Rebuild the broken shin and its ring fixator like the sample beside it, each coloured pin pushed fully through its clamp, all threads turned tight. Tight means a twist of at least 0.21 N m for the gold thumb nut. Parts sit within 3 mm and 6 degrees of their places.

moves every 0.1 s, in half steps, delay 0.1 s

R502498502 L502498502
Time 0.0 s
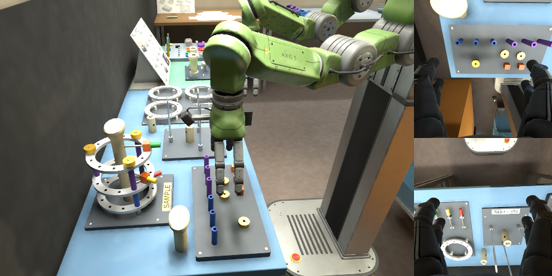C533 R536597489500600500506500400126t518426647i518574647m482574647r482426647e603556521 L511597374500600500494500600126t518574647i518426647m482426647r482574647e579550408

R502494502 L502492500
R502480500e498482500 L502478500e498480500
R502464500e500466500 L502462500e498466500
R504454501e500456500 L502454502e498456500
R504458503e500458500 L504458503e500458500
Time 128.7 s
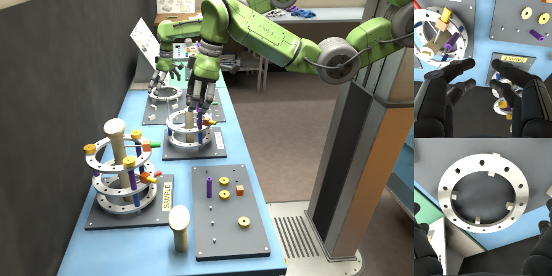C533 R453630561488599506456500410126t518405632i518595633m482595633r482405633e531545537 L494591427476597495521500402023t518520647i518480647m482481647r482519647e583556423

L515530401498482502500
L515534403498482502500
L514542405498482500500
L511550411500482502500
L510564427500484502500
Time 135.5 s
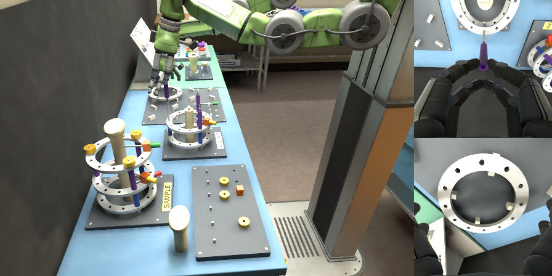C533 R452630561488599506456500410126t518405632i518595633m482595633r482405633e532545537 L465581462474596499508501400007t518512646i518489646m482495645r482505645e552542438

L502504500
hold
hold
hold
hold
hold
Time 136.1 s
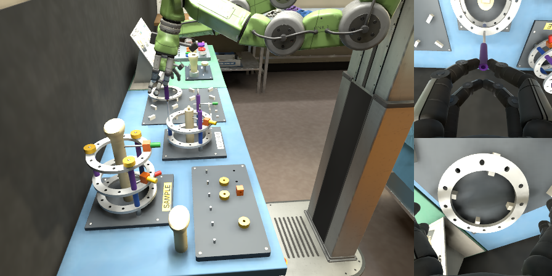C533 R452630561488599506456500410126t518405632i518595633m482595633r482405633e532545537 L465582462474596499508501400007t518512646i518489646m482495645r482505645e552542438

L505498497
hold
hold
L503496496
hold
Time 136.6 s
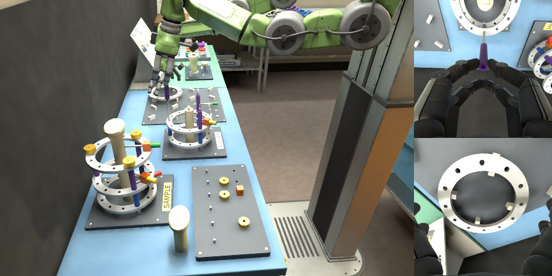C533 R452630561488599506456500410126t518405632i518595633m482595633r482405633e532545537 L465582462474596499508501400007t518512646i518489646m482495645r482505645e552542438

hold
L502510498
L502524498
L502544498t500486493i500518492
L502556498
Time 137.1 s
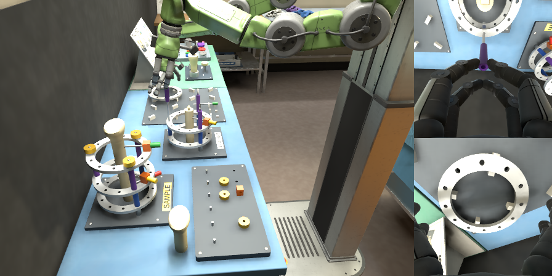C533 R452630561488599506456500410126t518405632i518595633m482595633r482405633e532545537 L465587462474596499508501400007t518512646i518488646m482495645r482505645e553544438

L502562498
L502558498
L505546497
L504530499
L502520498
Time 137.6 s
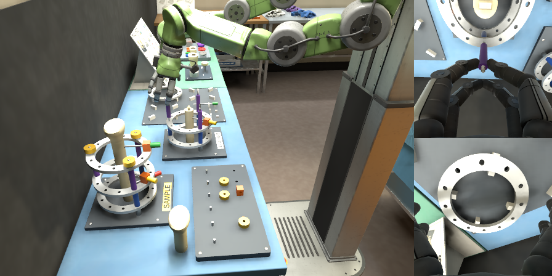C533 R452630561488599506456500410126t518405632i518595633m482595633r482405633e532545537 L465600462474596499508501400007t518511646i518488646m482495645r482505645e554549437

L502518498
hold
hold
hold
hold
R504510499 Lt500493497i500510496m500509496r500491496
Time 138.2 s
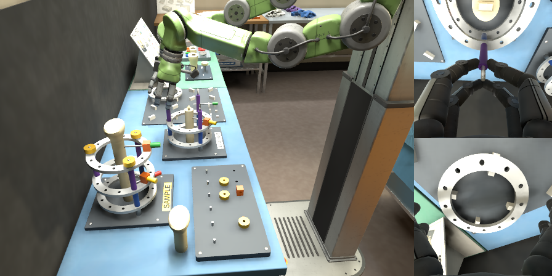C533 R452630561488599506456500410126t518405632i518595633m482595633r482405633e532545537 L465603462474596499508501400007t518511646i518488646m482495645r482505645e555550437

R505524497 Lt500499500i500501500m500501500r500499500
R505530497502498502500 Lt500501500i500499500m500499500r500501500
R502526498t500503503i500497502m500498501r500502501 Lt500502500i500499500m500498500r500502500
R502518498t500509507i500491506m500492505r500508506 Lt500502499i500498499m500498499r500502499
R502506498500500500500t500512509i500488508m500489507r500512508 Lt500502500i500498500m500498500r500502500
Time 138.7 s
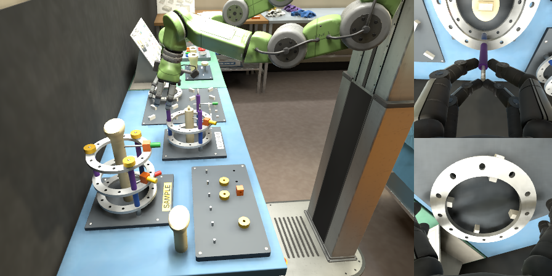C533 R452637561487599506457500410126t518408635i518593635m482593635r482407635e530545538 L465602462474596499508501400012t518514646i518486647m482492646r482508646e555550437

Rt500513509i500489507m500489507 Lt500506500i500494500m500490500r500510500
Rt500511507i500489507m500489507r500510506 Li500495500m500490501r500510501
R505498497t500499499i500495504m500490507 Lt500503501m500491501r500509501
Rt500500499i500499501m500501500r500501501
R503498496t500510504i500485506m500487505r500514506 L502494498
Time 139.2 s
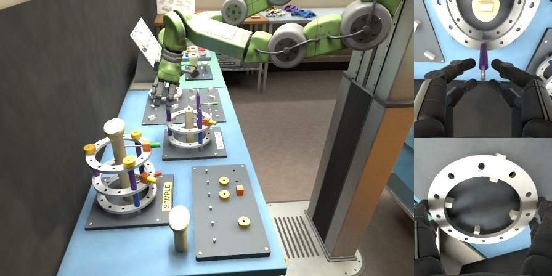C533 R452637561487599506457500410126t518415640i518584642m482583642r482416641e529544538 L465602462474596499508501400023t518519647i518481647m482482646r482518646e555550437

R504484499t500522508i500470508m500473507r500531509e496494501 L500482498e494508501
R505466497t500530509i500459509m500460509r500544510e511502496 L503464496t500502500i500498500m500497500r500503500
R503434493500496500500m500462508e524512490 L511440486500500498500t500508500i500493500m500491500r500508500
R507408483500490500500 L524430470501496496500i500493500m500492500
R514396468500488502500 L546454444501494494500
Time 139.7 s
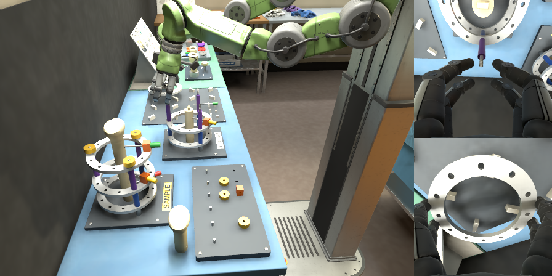C533 R453626560487599506460500408126t518419642i518581642m482580642r482419642e534547536 L467592459475597499508501400033t518525647i518476647m482475647r482524646e555548436

R522400449500486500500e519506487 L562492420502492490500e535520466
R525412434500486500500 L569518409500490488500
R525424421502486500500 L565530409500490490500
R529444412500486498500 L564536411500490490500
R531452406500486498500 L566538413500490490500
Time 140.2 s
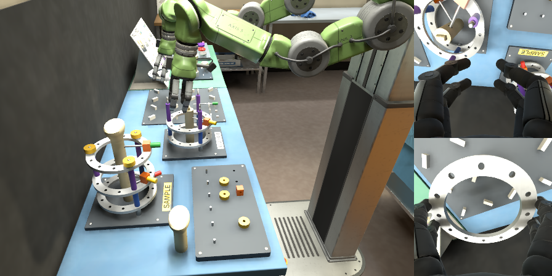C533 R459606543486599505471500404126t518419642i518581642m482581642r482419643e544549528 L483595438482598498516501401038t518527647i518473647m482473647r482527646e568554427

R534462401498488498500 L565538415500490490500
R536468399498488500500 L565538415502490490500
R536472397498486500500 L563544417502490488500
R536474397500486500500 L561550418502490488500
R534474397500486498500 L558558424500490490500
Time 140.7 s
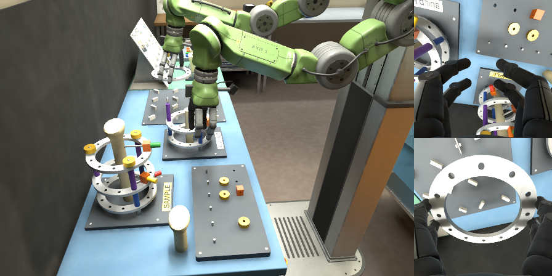C533 R468598518485599503482500402126t518419642i518581642m482581642r482419643e553550519 L499606417492600499525501403038t518527647i518473647m482473647r482527646e580558421

R534474397498486498500 L552568431500490492500
R534474397498486500500 L541580445500490492500
R534474399498486500500 L530588461502492490500
R534474399500486500500 L518572479501494494500
R536476397498488498500 L507550493
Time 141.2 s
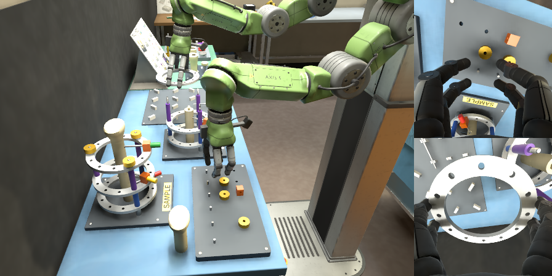C533 R477592491485599502495501400126t518419642i518581642m482581642r482419643e558549511 L509626404500600501532501405038t518527647i518473647m482473647r482527646e585563419

R536480397498488498500 L502524500
R536484399498486500500
R535498405500486500500t499528508m501463508r501540508e506486469 Le500502500
R531512414500488500500
R521526445498492500500
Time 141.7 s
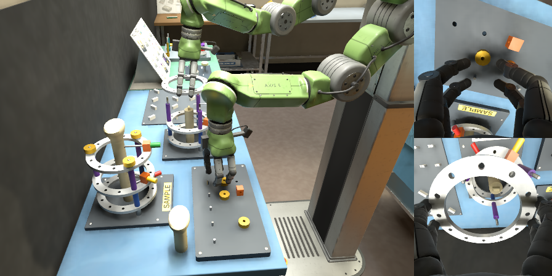C533 R485590466486599501506501400126t518419642i518581642m482581642r482419643e560546503 L509629404499600500533501406038t518527647i518473647m482473647r482527646e585564419

R509530477498496500500
R502522498498498500500
hold
hold
hold
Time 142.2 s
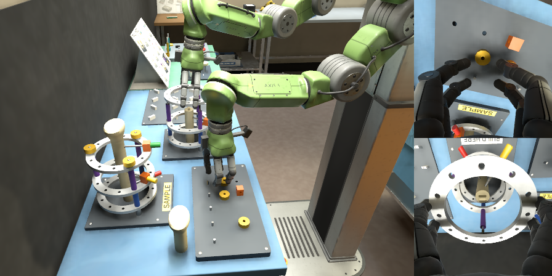C533 R486595463486599499508500400126t518419642i518581642m482581642r482419642e561547502 L509629404499600500533500406038t518527647i518473647m482473647r482527646e585564419

hold
hold
R504498503 L502500502
R503498505t499529508i501460509m501463509r501539509
hold
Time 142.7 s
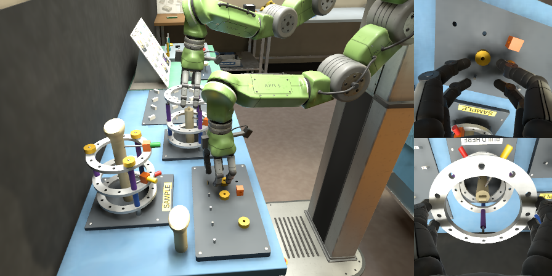C533 R486595463486599499508500400126t518419642i518581642m482581642r482419642e561547502 L509629404499600500533501406038t518527647i518473647m482473647r482527646e585564419

L502498502
hold
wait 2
R500500500
R500504500
R500506500
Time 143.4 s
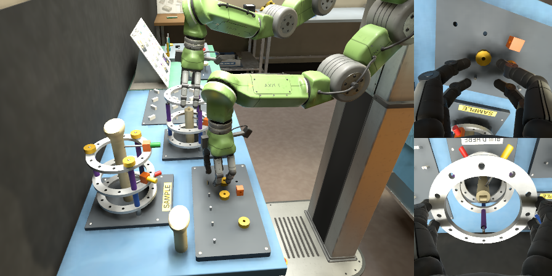C533 R486595463486599499508500400126t518419642i518581642m482581642r482419643e561547502 L509629404499600500533500406038t518527647i518473647m482473647r482527646e585564419

R502506502
R502504502
R504504503
hold
hold
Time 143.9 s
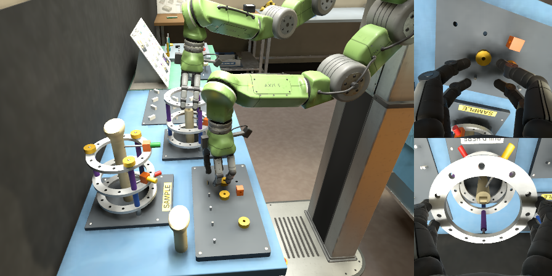C533 R486597463486599499508500400126t518419642i518581642m482581642r482419643e561548502 L509629404499600500533500406038t518527647i518473647m482473647r482527646e585564419

hold
R502508500
R502518500
R502520500
R502516502
R502510502t499530508i501460509m501464508r501538508
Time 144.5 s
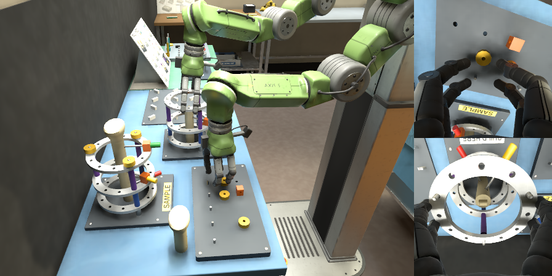C533 R486601463486599499508500400126t518419642i518581642m482581642r482419643e561549502 L509629404499600500533500406038t518527647i518473647m482473647r482527646e585564419

hold
hold
R502498500t500523507i501470509m501473508r501529508 L502510500500500498500
Rt500507503i500490504m500491504r500509504 L502522500
Rt500499500i500501500m500501500r500499500 L502526500498498498500
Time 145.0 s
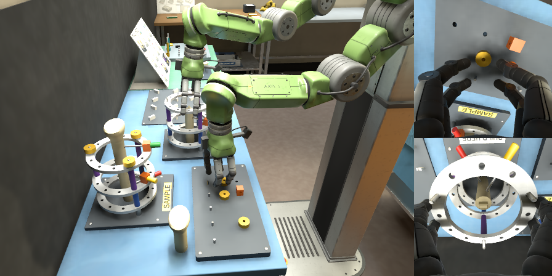C533 R486602463486599499508500400126t518419642i518582641m482582642r482419642e561550502 L509632404500600500533500406038t518527647i518473647m482473647r482527646e585565419

Rt500498499i500501499m500501499r500498499 L502524502t500496500i500503500m500503500r500498500
Rt500499499i500501499m500501499r500498499 L502516502t500491500i500508500m500509500r500492500
Rt500498498i500501498m500502498r500498498 L502508502t500496500i500503500m500503500r500497500
Rt500494495i500505496m500506496r500495496 Lt500492497i500511497m500511497r500489497
Rt500491493i500509494m500509494r500493494 Lt500485493i500522491m500522491r500478491
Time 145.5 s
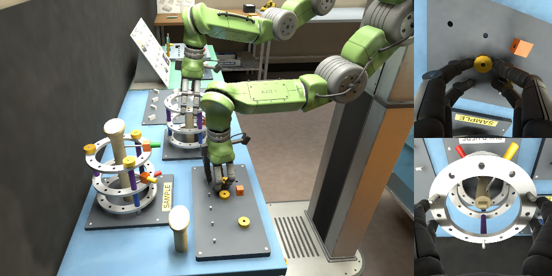C533 R486601463486599499508500400126t518415639i518585639m482585639r482416640e561550502 L509636404501600500534499406025t518520646i518479646m482479646r482521646e584565419

Rt500494496i500507496m500506496r500494496 Lt500476489i500534484m500534484r500466484
Ri500503498r500496497 L500498500t500476489i500533483r500472486
Lt500479491i500530486m500516492r500485493
Lt500486495i500520492m500507498r500495499
R504488503 L502492500500496500500t500490497i500515495m500501500r500500501
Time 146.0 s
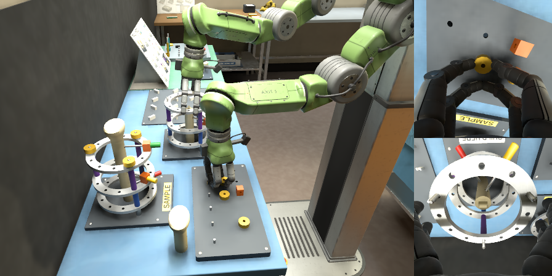C533 R486602463486599499508500400126t518409635i518591635m482591636r482409636e561550502 L509636404501600500534499406020t518518645i518482645m482494641r482505641e584565419

R504472503 L504480501500490502500m500502500
R504454513t500506505i500496504m500494504r500505504 L501466504500472502500
R506438532500500498500t500512509i500490508m500489508r500510508 L502452511500448500500i500515495
R507440560501500496500t500513509i500488508m500488508r500511508 L498442520502430498500t500487495i500517494m500505497r500496498
R509462589t500513507i500486508m500488507r500513508 L497440528502422500500t500485494i500520492m500508496r500493497
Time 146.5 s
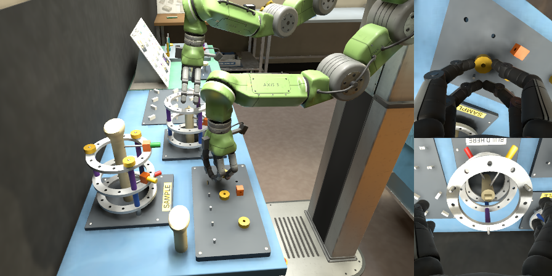C533 R487590469487599499508500400126t518419643i518584641m482583642r482416641e562546505 L509627406500600500563500422021t518518646i518482646m482493642r482506642e585563419

R509486610501498496500t500511503i500486505m500488505r500514505 L495440534500418500500t500483493i500524490m500511494r500490495
R510500614501498494500t500508502i500488503m500489503r500513503 L497444538500416498500t500481492i500527488m500514493r500487493
R510504614501500494500i500490502m500491502r500511502 L494446542500416498500t500479490i500530485m500516491r500484491
R511506612501500494500t500502500i500489500m500489500r500511500 L492448543500418500500t500476489i500533483m500519489r500482490
R511508610t500503500i500488500m500487500r500512500 L491450545500418500500
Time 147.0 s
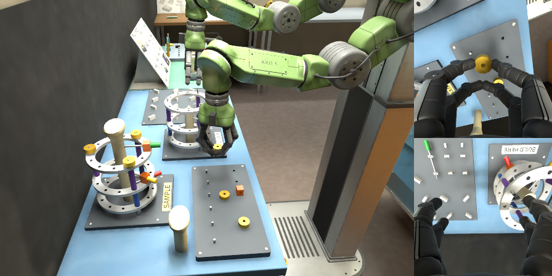C533 R489589498491600499509500400119t518431647i518566647m482567647r482435647e567547515 L507612416500600500599500484020t518518646i518482646m482495641r482505641e584556421

R513510611503500496500t500506500i500488500m500488500r500511500e509508516 L493452547502416500500r500482490e488476508
R513512611503500494500t500510500i500488500m500488500r500511500e503512525 L493454547502416500500e491492504
R511514610501498494500t500510500i500488500m500487500r500512500 L493454547500418500500
R510524608501498496500t500509500i500488500m500488500r500511500 L492456549500418498500
R508534604501500496500t500509500i500488500m500488500r500512500 L492456551502416498500
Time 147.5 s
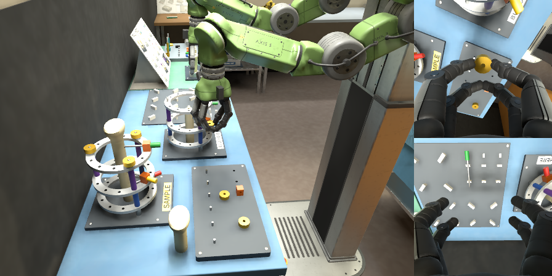C533 R491593527495600499510499401088t518443647i518547646m482547646r482453647e569550522 L504600428500600500584500555019t518517646i518482646m482495641r482505641e581550423

R510552594503500496500t500509500i500488500m500488500r500512500 L492458551502416500500
R508568583503500496500t500510500i500488500m500488500r500512500 L492458551500416500500
R508584563503500496500t500510500i500488500m500488500r500512500e496522509 L492460551500418500500e479476514
R504594542503500496500t500510500i500488500m500488500r500512500e499512506 L492462553502418500500e477486516
R504586521503498496500t500510500i500488500m500488500r500512500 L491472555502418500500e476488518
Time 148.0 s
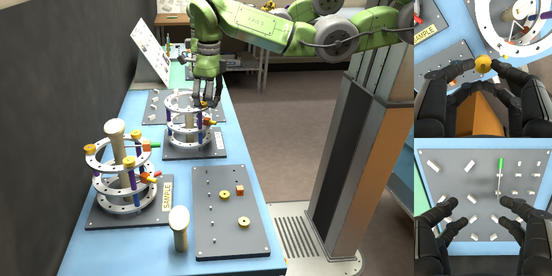C533 R492612546499600499510499401055t518458647i518530647m482530647r482470647e567554527 L501590442499600500525500597019t518517646i518482646m482495641r482505641e576542427

R503564507t500512500i500495500m500494500r500506500 L492484553502420498500e478484518
R502538498t500512500i500495500m500495500r500506500 L494502540502436498500
Rt500513500i500497500m500496500 L498516520500462500500
R500502498t500502499i500496499m500496499r500505499 L503522505500484500500
R502498498t500509497i500484495m500484495r500516495 Lt500483493i500525489m500511495r500490495
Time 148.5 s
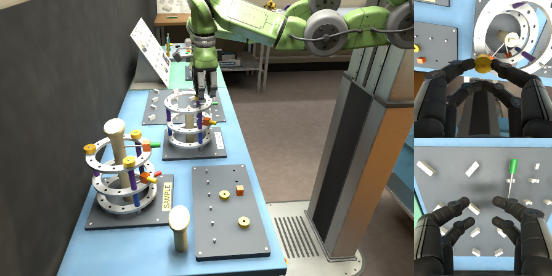C533 R492622547500600500511500401030t518475647i518521646m482521646r482479647e567557527 L500591451500600500479500598019t518517646i518482646m482495641r482505641e573541429

Rt500505500i500499500m500499500r500501500 Lt500490496i500516495m500502499r500499500
Rt500509498i500492497m500492497r500509497 Li500515495m500501499
Rt500498501i500507502m500507502r500492502
Rt500499501i500505502
R500498498
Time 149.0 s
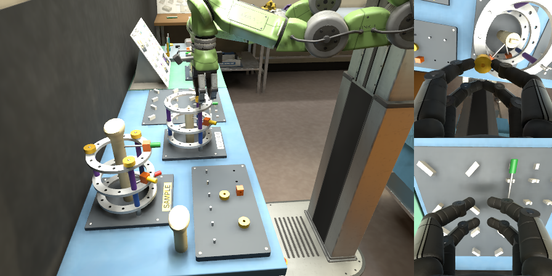C533 R493622547500600500511500401022t518479646i518517645m482517645r482483646e567557527 L500592451500600501479499598021t518518646i518481646m482493642r482506642e573541429

R501498496m500503501 L503500496
Rt500501500
hold
hold
L500500500
L500504500
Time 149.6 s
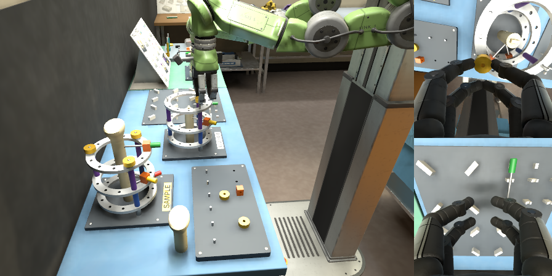C533 R492621547500600500511500401024t518480647i518520647m482520646r482480646e567557527 L500592450500600501479499598021t518518646i518481646m482493642r482506642e573541429

L502506500498500500500
L502508498
L502508498
L502508498
L502508498
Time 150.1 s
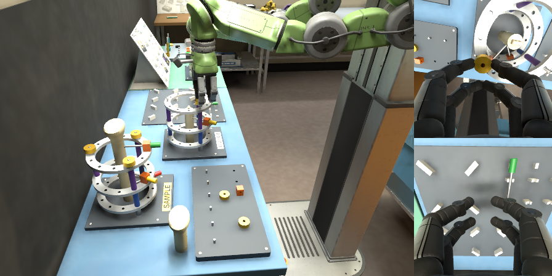C533 R492621547500600500511500401024t518480647i518520647m482520646r482480646e567557527 L500594450500600500479500598021t518518646i518481646m482493642r482506642e573542429

L502508498
L502508498
L502508498
hold
hold
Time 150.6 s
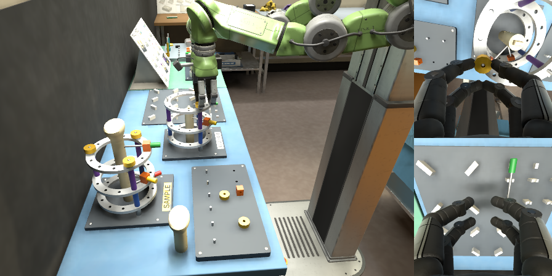C533 R492621547500600500511500401024t518480647i518520647m482520646r482480646e567557527 L500596450500600500479500598021t518518646i518481646m482493642r482506642e573543429

Lt500487495i500520492m500506497r500495497
Lt500490496i500516494m500503499r500498499
hold
L503500496500512500500t500489496i500517493m500504499r500497499
L503498493502536500500t500488496i500518493m500505498
L504498489502566502500
L501498484500596502500
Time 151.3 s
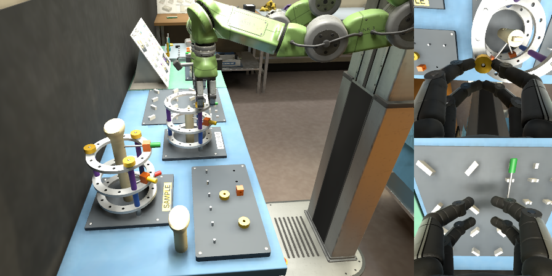C533 R492622547500600500511500401024t518480647i518520647m482520646r482480646e567557527 L500596449500600500503500600021t518518646i518482646m482494642r482506642e574544429

L497498483500614500500t500487495i500519493m500506498r500494498
L493498482500620500500t500484494i500522491m500509496r500491496
L491498486500620500500t500482492i500525488m500512494r500488494
L488498489500622502500t500480491i500528487m500514492r500486493
L485498491500622502500t500479490i500530485m500516491r500485491
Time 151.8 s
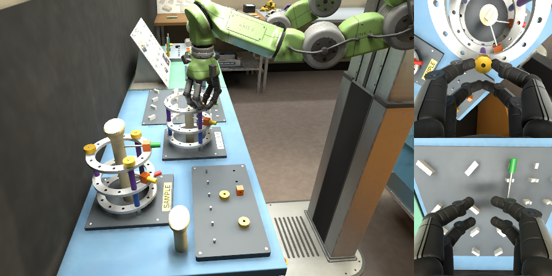C533 R492621547500600500511500401024t518480647i518520647m482520646r482480646e567557527 L498596445500600500588500547020t518518646i518482646m482494642r482505642e572548428

L485498495500620502500t500478489i500532483m500517489r500483490
L484498499498620500500i500531484m500517490
L483498503498622500500t500478490r500484491
L484498507500622500500i500532483m500517490r500483490
L488498512502622500500t500477489i500533483m500518490
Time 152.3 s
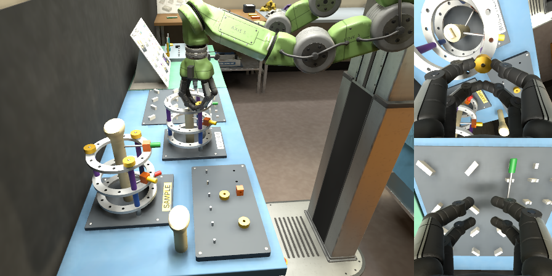C533 R492621547500600500511500401024t518480647i518520647m482520646r482480646e567557527 L493596446500600500583500444019t518518646i518482646m482495641r482505641e567551429

L491498515500622502500
L495498515500620502500
L499498518500620500500i500532483
L500498518500620500500
L505498517500622500500
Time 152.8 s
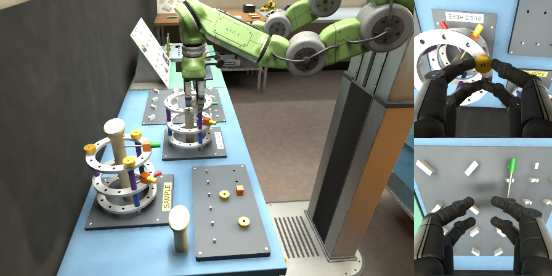C533 R492621547500600500511500401024t518480647i518520647m482520646r482480646e567557527 L491596450500600500490500401019t519517646i518482646m482495641r482505641e564554431

L509498516500622500500
L513498515500620500500
L516498513500620500500
L518498510500620500500e510504502
Re498518502 L521498506500622500500e515496499
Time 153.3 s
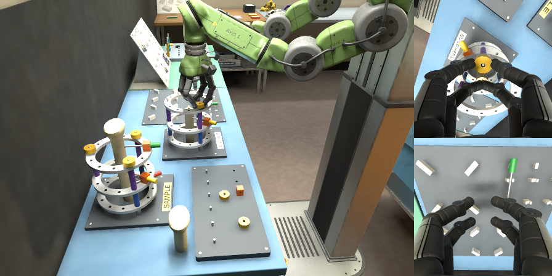C533 R492621547500600500511500401024t518480647i518520647m482520646r482480646e567557527 L494596453500600500407500462019t519517646i518482646m482495641r482505641e565557432

L522498500500622502500e519494498
L521498498500622500500e517498495
L520498494500620500500e515502495
L518498489500620500500e513510496
L514498489500608500500t500488495i500518493m500509495r500491495
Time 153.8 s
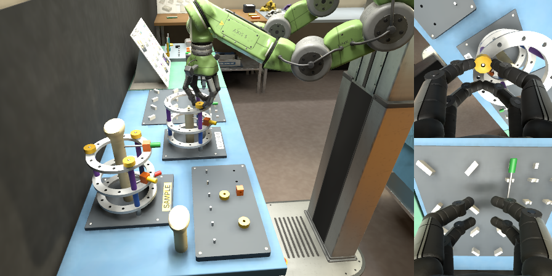C533 R492622547500600500511500401024t518480647i518520647m482520646r482480646e567559527 L498596453500600500423499564019t519517646i518482646m482495641r482505641e569557431

L511498488500586500500t500499500i500500501m500501500r500499500
L507498493t500501500i500499500m500499500r500501500
L502500500500490500500t500501500i500499500m500499500r500501500
L497500506500442500500t500501500i500499500m500498500r500502500
L492498509500406500500t500502500i500498500m500498500r500502500
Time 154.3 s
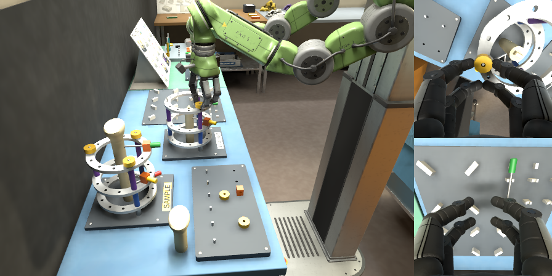C533 R492621547500600500511500401024t518480647i518520647m482520646r482480646e567559527 L499596452500600501437499578025t519520646i518480646m482492642r482507642e570558431

L488496510500388500500t500505500i500495500m500490502r500511502
L486494508500382500500t500506500i500494500m500487504r500513504
L485494503500382500500t500503500i500496500m500487504r500513504e489482504
L486496499500382500500i500499500e485486503
L485498495500380500500t500499500i500501500m500495501r500505501
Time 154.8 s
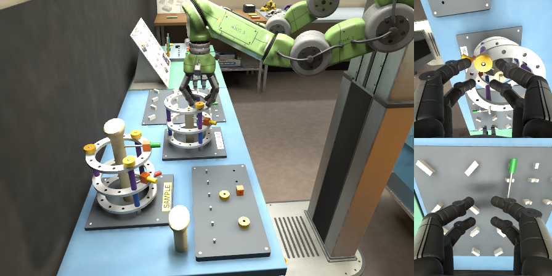C533 R492621547500600500511500401024t518480647i518520647m482520646r482480646e567559527 L495596454500600500401500486036t519526647i518474647m482478646r482521646e567552432

L485498491502380500500
L488500488502382500500
L491498486500382500500
L493498484500382500500
L496498481500382500500
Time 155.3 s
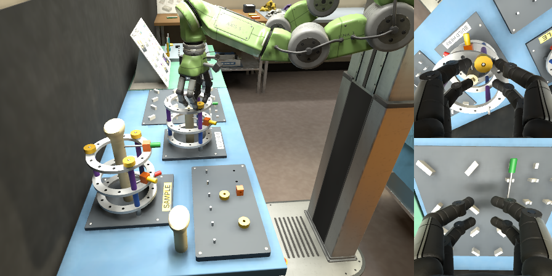C533 R492621547500600500511500401024t518480647i518520647m482520646r482480646e567559527 L491595451500600500464500407034t519525647i518475647m482476646r482524646e565547431

L502500480500382500500
L504498480500382500500
L508500481500380500500e507490493
L511498484500382500500
L515500487500382500500
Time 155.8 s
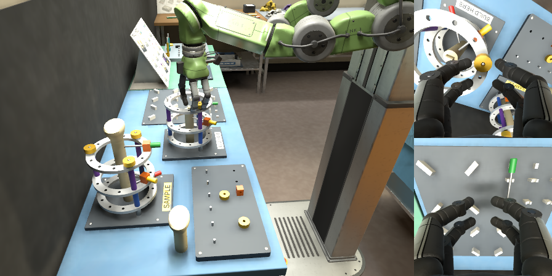C533 R492621547500600500511500401024t518480647i518520647m482520646r482480646e567559527 L492596446500600500564500423034t519525647i518475647m482476646r482524646e567543429

L516498489500382500500
L518498491500382500500
L519498496500382500500e517494495
L520500500502380500500e515502497
L520500504502382500500e515506499
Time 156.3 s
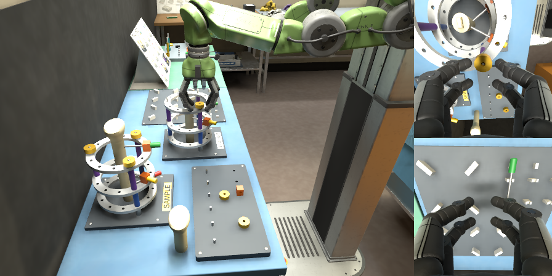C533 R492622547500600500511500401024t518480647i518520647m482520646r482480646e567559527 L496596445500600500598500518034t519525647i518475647m482476646r482524646e572540428

L517500505500382500500e510508500
L517502509500382500500e510508502
Re498498500 L514502513500380500500e506508503
L511502514500380500500e504500503
L508502514500394498500t500495500i500505500m500505500r500496500e499500504
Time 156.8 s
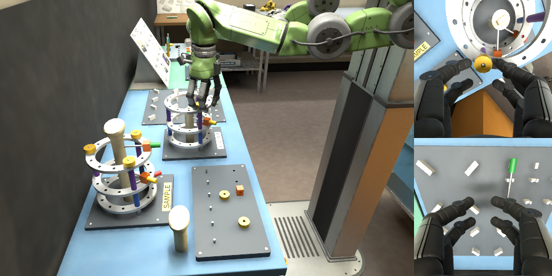C533 R492621547500600500511500401024t518480647i518520647m482520646r482480646e567559527 L500596448499600500532500595034t519525647i518475647m482476646r482524646e575542428

L506500511502418500500e497498504
L503500507502446500500t500495500i500505500r500496500e498500502
L502498502500474500500t500495500i500505500m500505500r500496500
Lt499500500i500501500m500504500r500496500
Lr500496500
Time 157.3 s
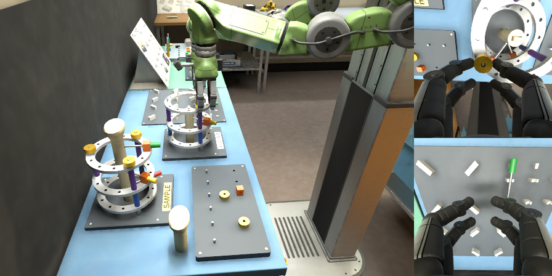C533 R492621547500600500511500401024t518480647i518520647m482520646r482480646e567559527 L500596450500600500490500600025t519520647i518479647m482483646r482518646e574541429

Lt500487495i500518493m500515494r500485494
L503500496500514500500t500475489i500534483m500529484r500471485
L503500493500536500500t501468484i500542475m500537476r500464477
L500498488500566500500t500471485i500539477m500525484r500475484
L499498484500594500500t500473487i500538480m500523487r500478487
